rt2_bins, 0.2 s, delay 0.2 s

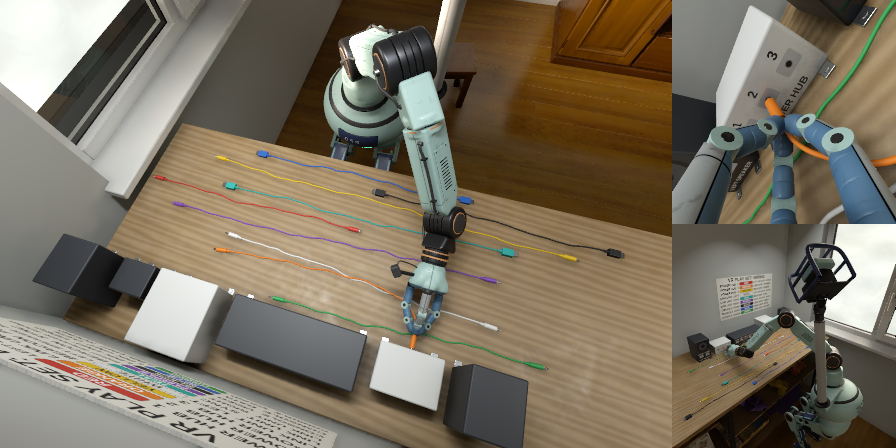R 640 319 821, 92 1 -38, -38 0 -92, 0, tips 0 -7 147, 7 4 148, -9 4 148. Base. Camera 789 225 1649, -38 -18 -91, -31 95 -6

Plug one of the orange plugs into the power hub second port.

0 129 128 130 128 128 128 255 128 128 128 128 128 128 128 128 128 128 128 128
